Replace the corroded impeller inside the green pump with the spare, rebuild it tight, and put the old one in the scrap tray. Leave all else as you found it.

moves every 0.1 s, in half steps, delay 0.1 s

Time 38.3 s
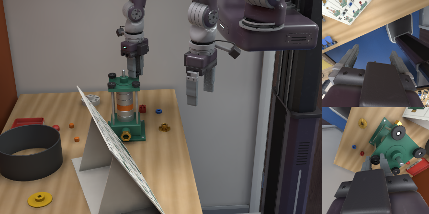C526 R478666649500600500452500412027e503544659 L528641549500600500550500587094e537515557

R502498504500404500510
R502498504500480500500
R502498504499562502500
R502500501499604502500
R502500501500612500500
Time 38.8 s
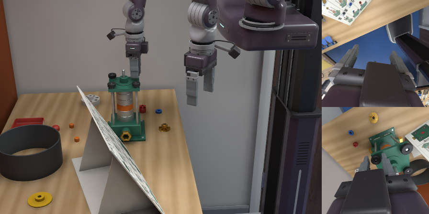C526 R478666649500600500468500405037e502543658 L528641549500600500550500587094e537515557

R500498500500612500500
R502498501500612500500
R502498501500612500500
R502498501498612499500
R502498501498612499500
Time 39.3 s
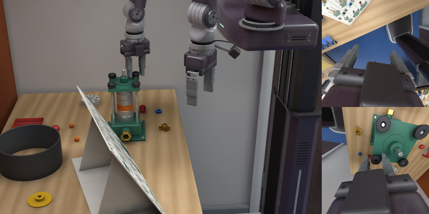C526 R478666649500600500402500479037e502543658 L527641549500600500550500587094e537515557

R502498504500612500500
R503500503500610500500
R502500501500612500500
R502498501500610500500
R502498501498610499500
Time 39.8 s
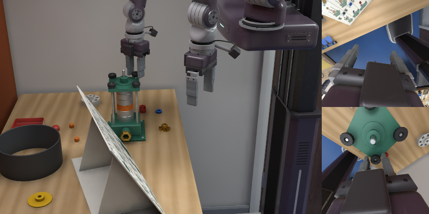C526 R478666649500600500431500573037e502543658 L528641549500600500550500587094e537515557

R503498503498612499500
R502498504500612500500
R502498501500610500500
R502498501499596502463
R502498501500522500500
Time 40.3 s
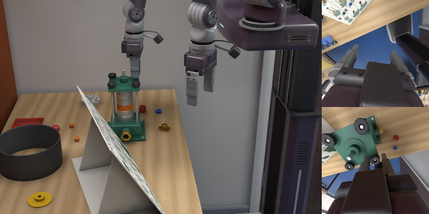C526 R478666649500600500526500596037e502543658 L528641549500600500550500587094e537515557

R502498501500436500500
R503498503500396500500
R503498503500388500500
R503498503500388500500
R505498504500390500500
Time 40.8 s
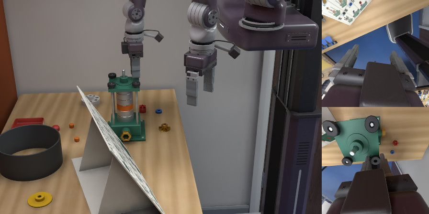C526 R477666649500600500463500593028e502543658 L527641549500600500550500587094e537515557

R505498504500388500500
R505498504500386500500
R503498505500390500500
R503498505500388500500
R502498504502388501500
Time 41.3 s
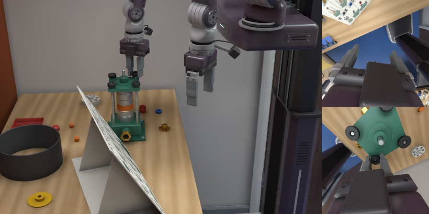C526 R478666649500600500401500517028e502543659 L528641549500600500550500587094e537515557

R502498504502388501500
R502498504500390500500
R502498504500388500500
R502498504499388502500
R502498504499388502500
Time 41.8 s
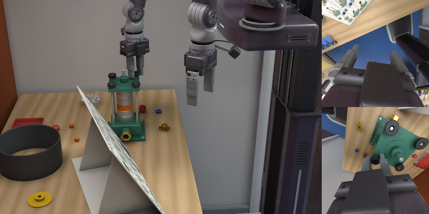C526 R478666649501600500435501424028e502543659 L528641549500600500550500587094e537515557

R502498504502390501500
R502498504502396501500
R502492504500434500500
R500486503500476500500
hold
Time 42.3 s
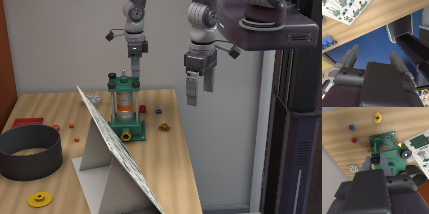C526 R478665649500600500510500400028e503542659 L527641549500600500550500587094e537515557

R503494503
hold
hold
R500480503500502500500
R500462503500506500500
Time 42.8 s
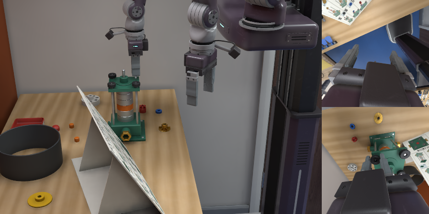C526 R478664649500600500510500401028e504541659 L527641549500600500550500587094e537515557

R500460510500512500500
R499470517500518500500
R489494530500524500500
R482518544500528500500
R478544552500530500500
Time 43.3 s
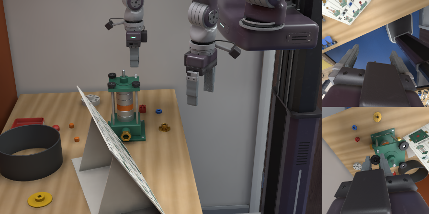C526 R476658654500600500494500400028e503538663 L528641549500600500550500587094e537515557

R480562550500534500500
R480574546500536503500
R483578543500536503500
R484580541500534503500
R486580540502534501500
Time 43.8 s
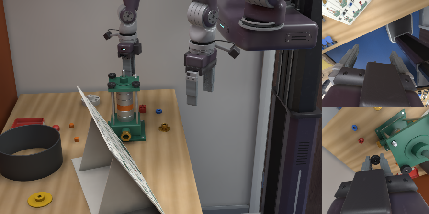C526 R470676666501600500464500407028e495555671 L527641549500600500550500587094e537515557

R486580540502536501500
R484580539500536503500
R487582535500536503500
R489582530500534503500
R492582522500534503500
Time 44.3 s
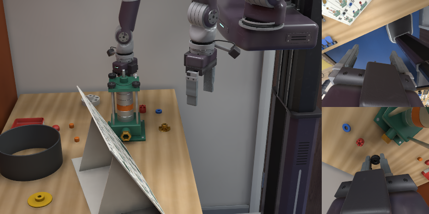C526 R466698675501600500436501424028e491577677 L527641549500600500550500587094e537515557

R495578516500532503500
R498564509500526503500
R500546503500516503500
R502530501502508501500
R500518500
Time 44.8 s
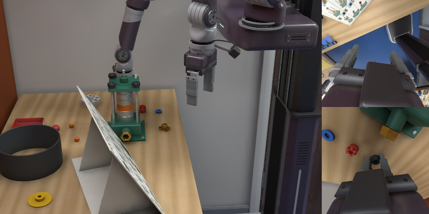C526 R465715678501600500420501440028e492594679 L527641549500600500550500587094e537515557

R500508500
R502502501499500502500
hold
hold
R502498501
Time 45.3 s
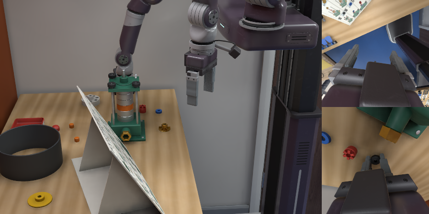C526 R465717678500600500419500441028e493595679 L528641549500600500550500587094e537515557

hold
hold
hold
R502498501500500500514
hold
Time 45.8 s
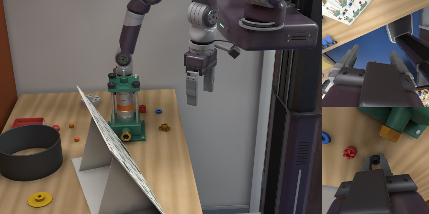C526 R465717678500600500420500441042e493595679 L528641549500600500550500587094e537515557

hold
R503482500500502500500
R503458500500504500500
R502430494500514500500
R500410487500526500500
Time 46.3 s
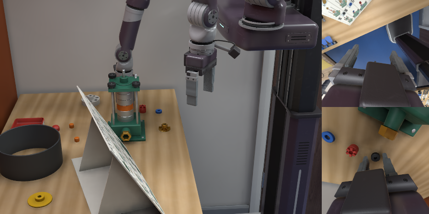C526 R465709678500600500417500444042e491586679 L527641549500600500550500587094e537515557

R498398480498534499500
R499396476500538497500
R499396473500538497500
R498396470498538499500
R498398470498536499500
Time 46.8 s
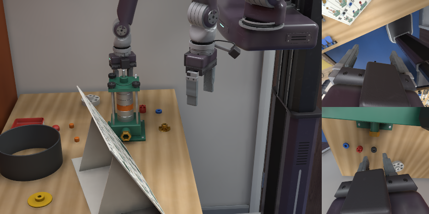C526 R464682671499600500403499475042e493560674 L527641549500600500550500587094e537515557

R498398470500536497500
R498404467500536497500
R497410459500536497500
R496426448500538497500
R493442435500538497500
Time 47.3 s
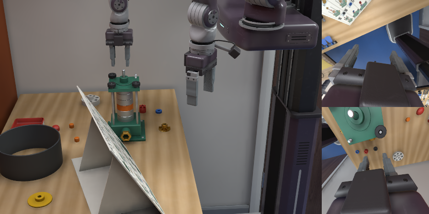C526 R463658661500600500400500508042e499541668 L528641549500600500550500587094e537515557

R489458421498538499500
R490474411498536499500
R489488403498536499500
R489496400498536499500
R490506411498534499500
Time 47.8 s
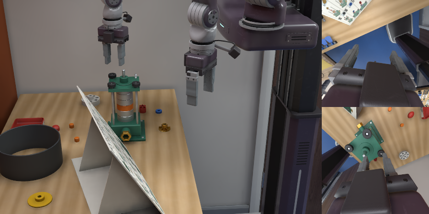C526 R459652637500600500409500541042e502542655 L527641549500600500550500587094e537515557

R493518432499530502500
R496526461499524502500
R500528482497518500500
R500520497497510500500
R502510501
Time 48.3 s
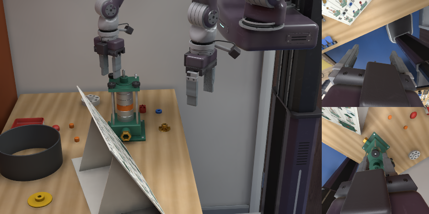C526 R458658627501600500419500558042e501550649 L527641549500600500550500587094e537515557

hold
hold
hold
hold
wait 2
R500516503
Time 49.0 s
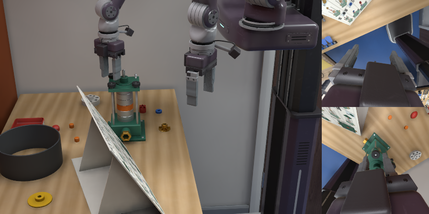C526 R458659627500600500419500558042e501551649 L528641549500600500550500587094e537515557

R500534503
R503538503
R502530501
R502516501
hold
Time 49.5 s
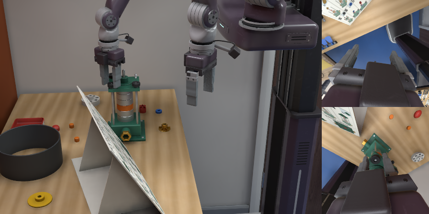C526 R457667627501600500419501558042e499557648 L527641549500600500550500587094e537515557

hold
hold
R500498503500500500460
R500500503500500500460
R500500503500500500472
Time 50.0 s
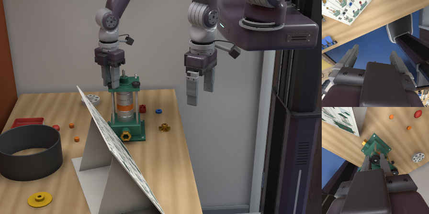C526 R458667627500600500419500558027e499557648 L528641549500600500550500587094e537515557

hold
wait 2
R500500503499456502500
R500500503499412502500
R500500503502394501500
R500500503502390501500
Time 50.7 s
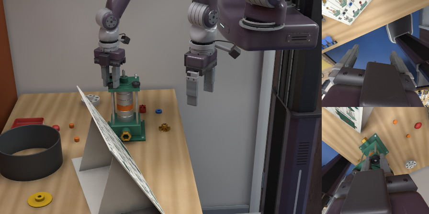C526 R458667627501600500402501522027e499557648 L528641549500600500550500587094e537515557

R500500503499388502500
R500500503499390502500
R500500503500390503500
R497500503500390503500
R497500503499392502500
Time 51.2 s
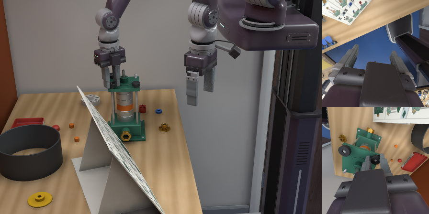C526 R458667627501600500430501429027e499557648 L528641549500600500550500587094e537515557

R497500503499390502500
R497500503499390502500
R497500500499406502510
R497500500499480502509
R499500502499562502500
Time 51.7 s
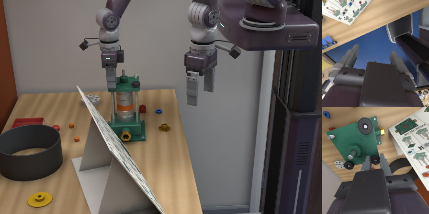C526 R458667627501600501510501401037e499558648 L528641549500600500550500587094e537515557

R503498503499602502500
R504496501500612500500
R504496501500610500500
R502498501500612500500
R500498503500612500500
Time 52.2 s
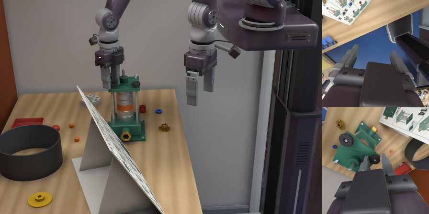C526 R458667627500600500426500433036e499557648 L528641549500600500550500587094e537515557

R500498503498610499500
R503498503498612499500
R503500503500612500500
R503498503500610500500
R502498501500612500500
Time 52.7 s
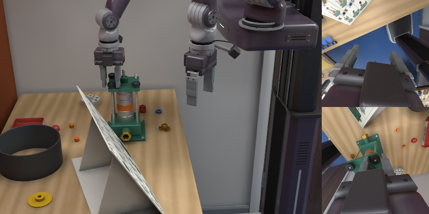C526 R457667627500600500404500529036e499557648 L527641549500600500550500587094e537515557

R500498503500610500500
R502498501500610500500
R503498503498610499500
R503498503498612499500
R502498504500612500500
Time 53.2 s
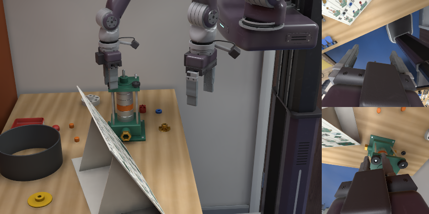C526 R458667627500600500475500597036e499557648 L527641549500600500550500587094e537515557

R502498501500612500500
R502498501500610500500
R502498501498612499500
R502498501497612500500
R503498503500612500500
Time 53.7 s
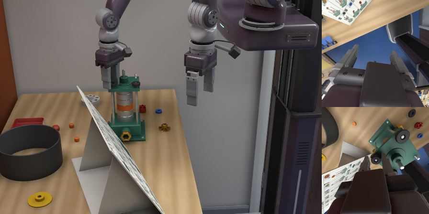C526 R457667627500600500570500571036e499557648 L528641549500600500550500587094e537515557

R502498504500610500500
R502498501500610500500
R502498501500612500500
R503498503500610500500
R503498503500612500500
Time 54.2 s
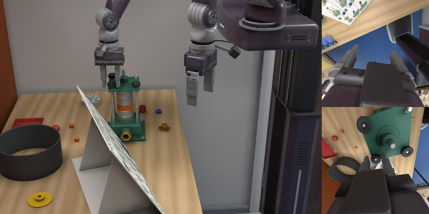C526 R457667627500600500597500477036e499557648 L528641549500600500550500587094e537515557

R502498501500596500464
R500500503499518502500
R500498503499436502500
R500498503500396500500
R500498503502390501500
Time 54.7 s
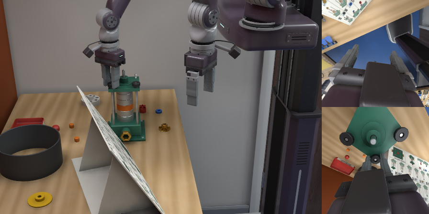C526 R458667627500600500592500460028e499557648 L528641549500600500550500587094e537515557

R500498503500388503500
R500498503499386502500
R500498503499388502500
R499498504499390502500
R497498503500388503500
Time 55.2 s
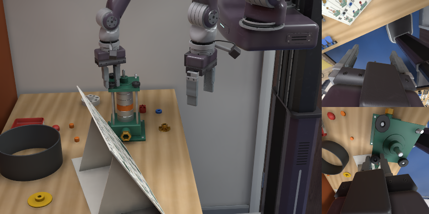C526 R458667627500600500582500557027e499557648 L528641549500600500550500587094e537515557

R497498503500386503500
R497498503499386502500
R497498500499388502500
R497498500499388502500
R497498500499388502500
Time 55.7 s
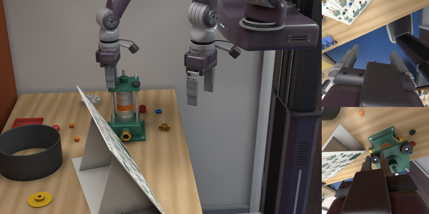C526 R458666627501600500493500600027e499557648 L528641549500600500550500587094e537515557

R497498500497386503500
R497498500497388503500
R498498499499388502500
R498498499499390502500
R498498499499388502500
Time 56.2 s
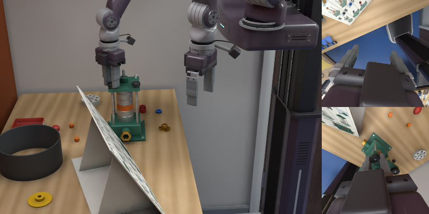C526 R458666627501600501411500545027e499557648 L528641549500600500550500587094e537515557

R498498499499388502500
R500498497499386502500
R500498497499388502500
R501498498499388502500
R501498498499388502500
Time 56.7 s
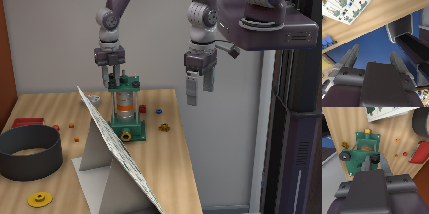C526 R458666627500600501415501447027e499557648 L527641549500600500550500587094e537515557

R501498498499386502500
R501498498500388500500
R503498500500388500500
R503498500500396500500
R503498500500434500500
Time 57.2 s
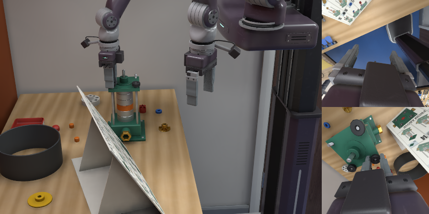C526 R457666627500600501502501400027e500557648 L528641549500600500550500587094e537515557

hold
hold
hold
R502500501498546499510
R502500501498592499509
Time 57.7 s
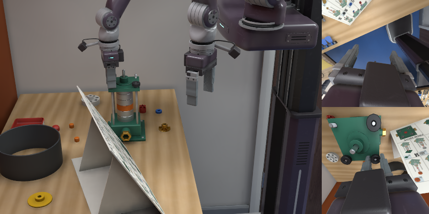C526 R457666627500600501518501402027e499557648 L527641549500600500550500587094e537515557

R503498503500612500500
R503498503500612500500
R503498503500610500500
R502498501500612500500
R502498501500612500500
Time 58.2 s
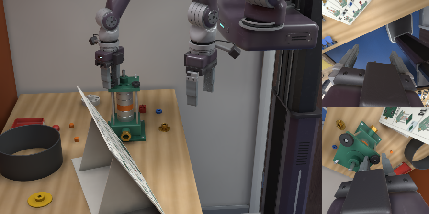C526 R458666627500600500426500433036e500557648 L528641549500600500550500587094e537515557

R502498501500610500500
R503498503500612500500
R503498503498612499500
R502498504498612499500
R500498503500610500500
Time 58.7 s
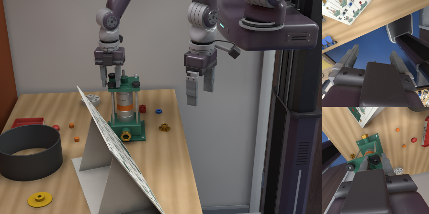C526 R458666627500600500404500529036e500557648 L528641549500600500550500587094e537515557

R502498501500610500500
R502498501498612499500
R503498503498612499500
R503498503500610500500
R502498501500612500500
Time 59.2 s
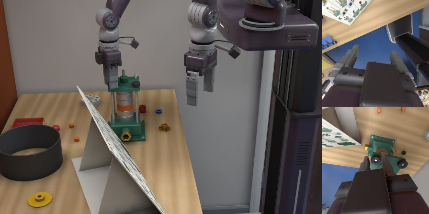C526 R458666627500600500475500597036e500557648 L528641549500600500550500587094e537515557

R502498501500612500500
R500498503498610499500
R503498503498608499500
R503498503500612500500
R502498501500610500500
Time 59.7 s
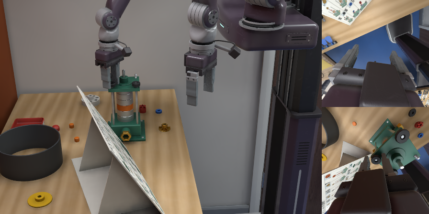C526 R458666627500600500570500572036e500557648 L527641549500600500550500587094e537515557

R502498501500612500500
R502498504500612500500
R502500504500610500500
R502500501499612502500
R502498501499612502500
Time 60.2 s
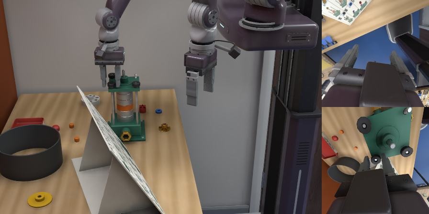C526 R457667627500600500597500477036e500557648 L528641549500600500550500587094e537515557

R502496501500596500463
R503498503500520500500
R500498503500438500500
R500498503500398500500
R500498503499388502500
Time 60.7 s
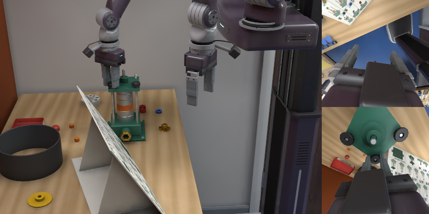C526 R458666627500600500591500460027e500557648 L528641549500600500550500587094e537515557

R500498503499386502500
R500498503499388502500
R500498503499388502500
R499498502499388502500
R499498502499388502500
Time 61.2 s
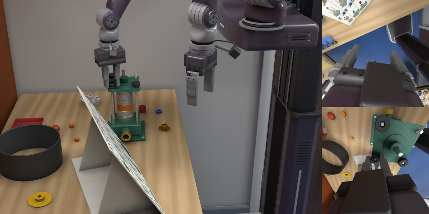C526 R458666627501600500581499558027e500557648 L528641549500600500550500587094e537515557

R499498502499388502500
R499498502499390502500
R499498502499388502500
R497498500499388502500
R497498500499388502500
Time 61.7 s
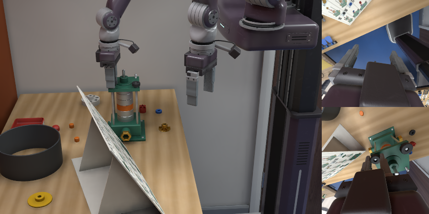C526 R458666627501600501493499600027e500557648 L528641549500600500550500587094e537515557

R497498500499388502500
R497498500499388502500
R498498499499388502500
R498498499497388500500
R498498499497388500500
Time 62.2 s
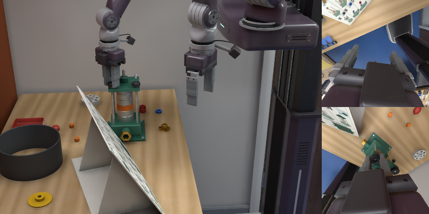C526 R458666627500600501411500545027e500557648 L528641549500600500550500587094e537515557

R498498499499388502500
R498498499499390502500
R501498498499388502500
R501498498499388502500
R501498498499388502500
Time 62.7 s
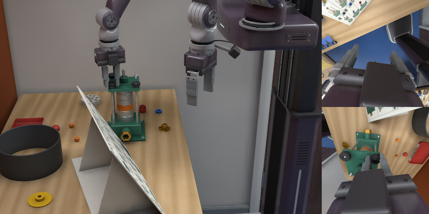C526 R458666627500600501415501447027e500557648 L527641549500600500550500587094e537515557

R501498498499388502500
R501498498499390502500
R503498500499388502500
R503498500499396502500
R503498500500434500500
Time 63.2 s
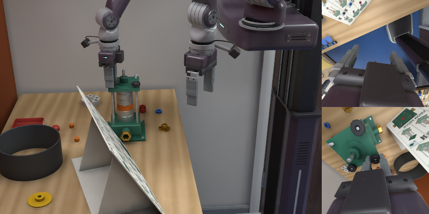C526 R457666627500600501502501400027e500557648 L527641549500600500550500587094e537515557

R502498501500476500500
hold
hold
R502498501500546500510
R502498501500592500500
